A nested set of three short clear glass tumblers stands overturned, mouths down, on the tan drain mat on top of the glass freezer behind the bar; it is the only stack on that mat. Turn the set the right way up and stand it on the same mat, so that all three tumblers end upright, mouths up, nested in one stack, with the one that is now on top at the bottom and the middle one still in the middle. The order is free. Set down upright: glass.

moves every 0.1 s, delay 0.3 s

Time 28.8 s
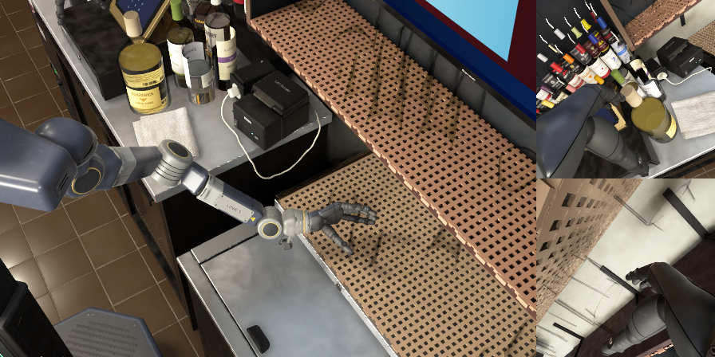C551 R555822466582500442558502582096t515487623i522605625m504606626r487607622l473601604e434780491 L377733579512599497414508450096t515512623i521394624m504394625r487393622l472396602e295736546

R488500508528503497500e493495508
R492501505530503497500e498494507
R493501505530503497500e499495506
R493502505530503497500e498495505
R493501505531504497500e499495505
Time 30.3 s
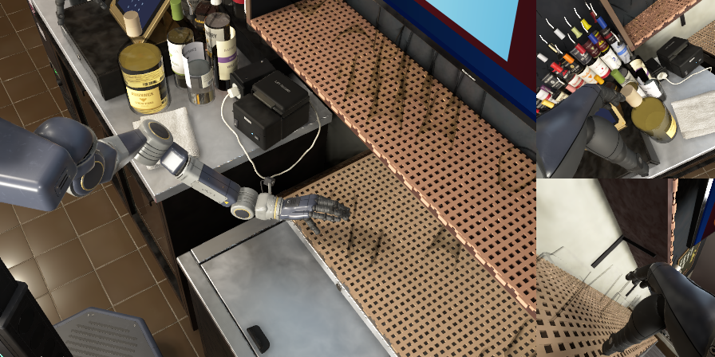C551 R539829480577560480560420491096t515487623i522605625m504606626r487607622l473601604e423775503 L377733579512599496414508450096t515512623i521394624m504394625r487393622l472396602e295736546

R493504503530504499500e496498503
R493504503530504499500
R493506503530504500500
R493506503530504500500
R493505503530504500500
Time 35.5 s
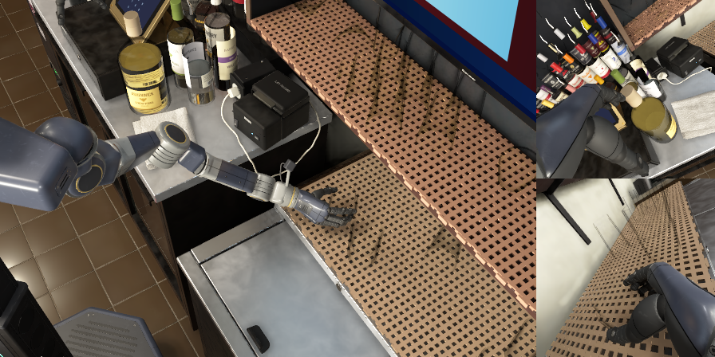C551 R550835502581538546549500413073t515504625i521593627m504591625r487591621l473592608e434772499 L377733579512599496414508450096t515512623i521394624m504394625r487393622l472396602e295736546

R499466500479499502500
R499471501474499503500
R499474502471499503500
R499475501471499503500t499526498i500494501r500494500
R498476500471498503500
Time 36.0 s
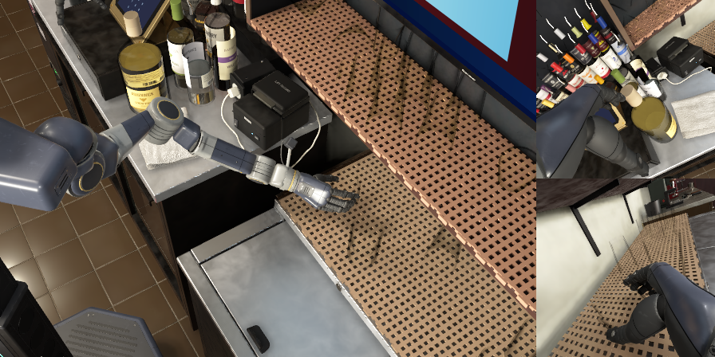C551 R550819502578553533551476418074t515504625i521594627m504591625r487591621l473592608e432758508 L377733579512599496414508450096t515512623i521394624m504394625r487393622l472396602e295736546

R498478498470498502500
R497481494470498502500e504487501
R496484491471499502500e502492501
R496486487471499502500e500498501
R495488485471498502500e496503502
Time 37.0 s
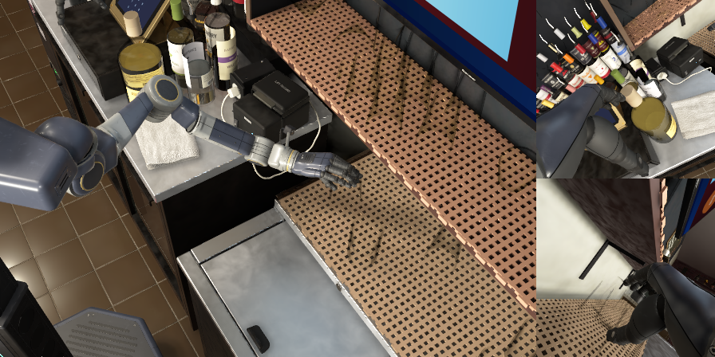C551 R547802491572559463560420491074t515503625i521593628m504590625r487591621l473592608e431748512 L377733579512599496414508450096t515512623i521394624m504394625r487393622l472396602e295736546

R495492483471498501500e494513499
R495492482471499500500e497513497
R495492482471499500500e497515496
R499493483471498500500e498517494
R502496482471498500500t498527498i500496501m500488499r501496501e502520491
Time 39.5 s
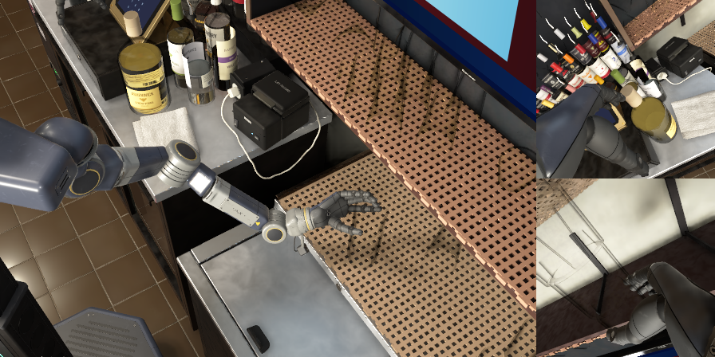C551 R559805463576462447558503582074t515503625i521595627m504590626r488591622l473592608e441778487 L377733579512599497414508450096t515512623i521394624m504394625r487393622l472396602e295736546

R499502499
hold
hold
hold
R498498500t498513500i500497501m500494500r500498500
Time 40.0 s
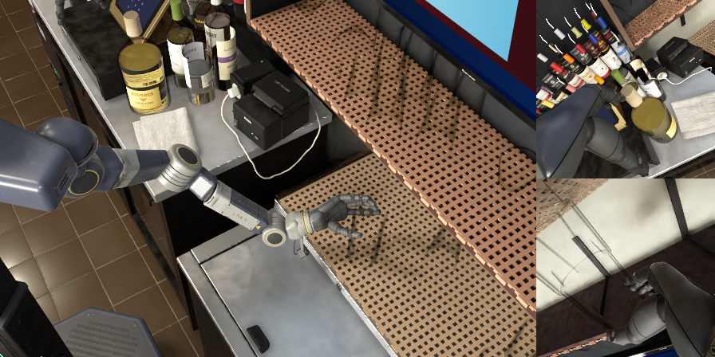C551 R559807463576462447558502582074t515503625i521595627m504590626r488591622l473592608e442779485 L377733579512599497414508450096t515512623i521394624m504394625r487393622l472396602e295736546

Rt500499500i500499500m500499500r500499500
Rt500499500i500501500m500501500r500502500l500502499
Rt500498500i500502500m500503500r500503500l500503499
Rt499499501m500505500r500505500l500504498
Rt499491499i500504499m500512500r500509500l500509496
Rt500490498i500506498m500513499r500512500l499510495
Rt500491498i500506498m500510499r500510499
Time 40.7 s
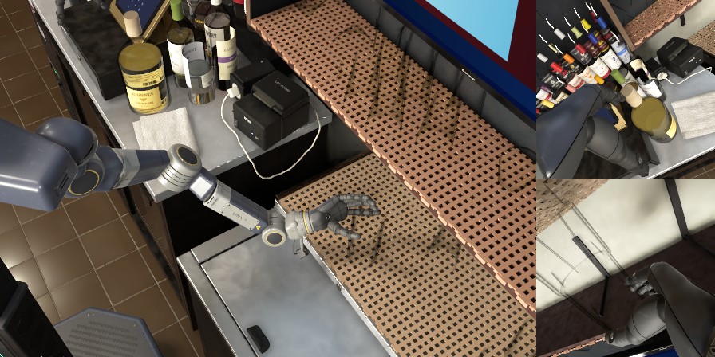C551 R559807463576462447558502582080t516500625i521596627m504592626r488593622l473595607e442779485 L377733579512599496414508450096t515512623i521394624m504394625r487393622l472396602e295736546

Ri500505499l499504498
Ri500506498m500501500
hold
R498499499
Ri500501500
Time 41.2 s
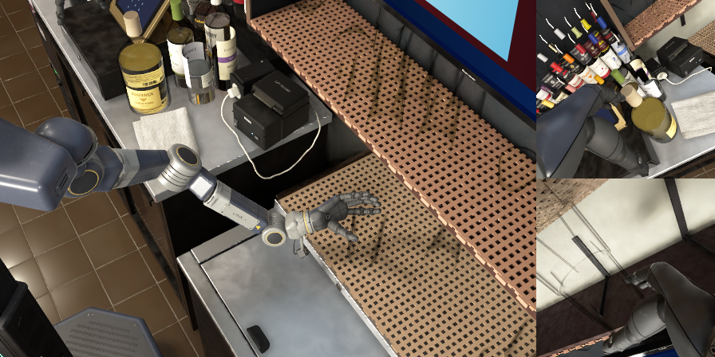C551 R559807463576462447558502582096t515488623i521603625m504606625r488607621l472605602e442779485 L377733579512599496414508450096t515512623i521394624m504394625r487393622l472396602e295736546

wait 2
R498499500
R496499501
R491499504e496498507
R484498509
R474498516
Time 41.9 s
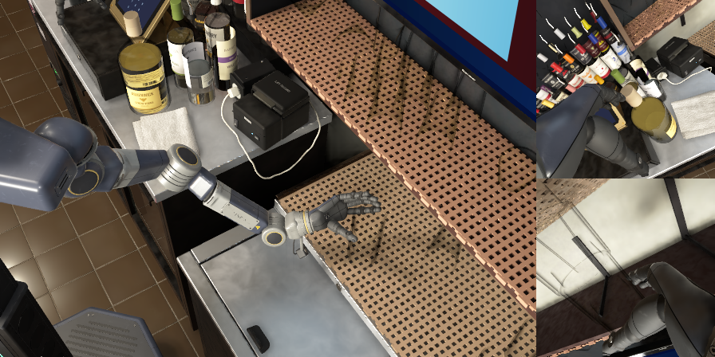C551 R558807463576462447558502582096t515488623i521606624m504606625r488607621l472605602e441779485 L377733579512599497414508450096t515512623i521394624m504394625r487393622l472396602e295736546

R465497516
R457494510e461501526
R458491500e463500522
R464490490e469502514
R476491487
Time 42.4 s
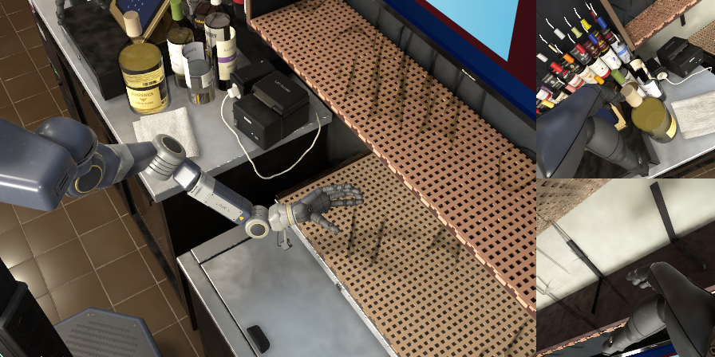C551 R541806470577463448557503582096t515488623i521606624m504606625r488607621l472605602e427780497 L377733579512599496414508450096t515512623i521394624m504394625r487393622l472396602e295736546

hold
R498499498
hold
hold
hold
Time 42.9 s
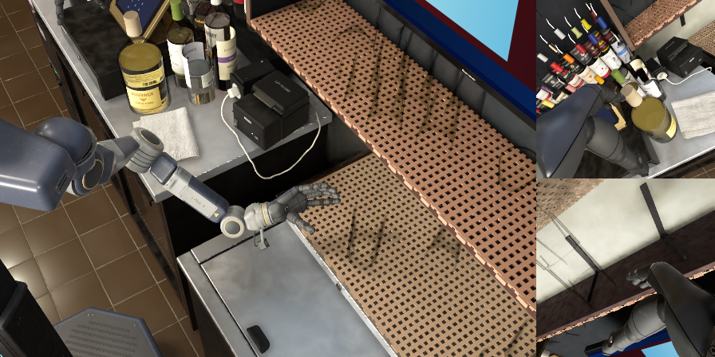C551 R533803467576463447558503582096t515488623i521606624m504606625r488607621l472605602e417781501 L377733579512599497414508450096t515512623i521394624m504394625r487393622l472396602e295736546

hold
hold
hold
R499499499
hold
hold
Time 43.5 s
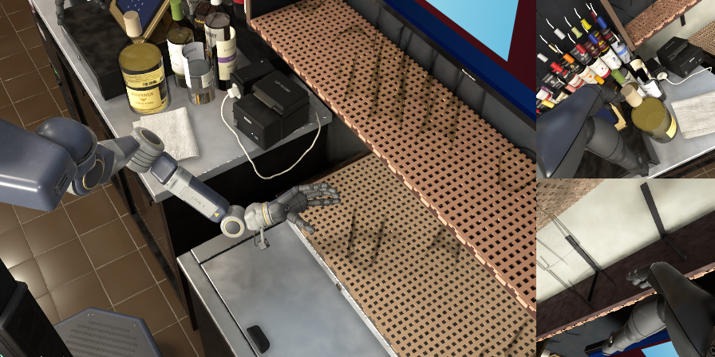C551 R533803467576462447558502582096t515488623i521606624m504606625r488607621l472605602e417781501 L377733579512599496414508450096t515512623i521394624m504394625r487393622l472396602e295736546

hold
hold
hold
hold
hold
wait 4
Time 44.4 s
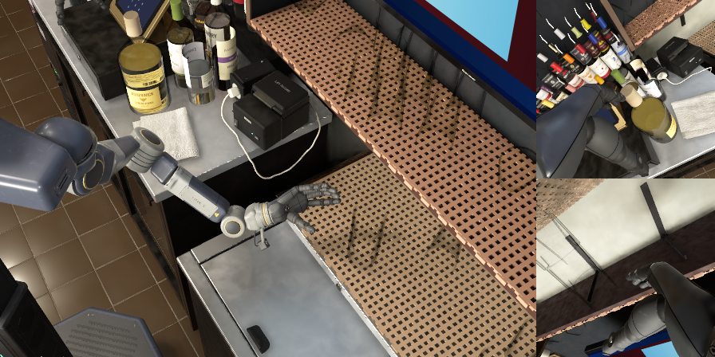C551 R533803467576462447558502582096t515488623i521606624m504606625r488607621l472605602e417781501 L377733579512599496414508450096t515512623i521394624m504394625r487393622l472396602e295736546

done
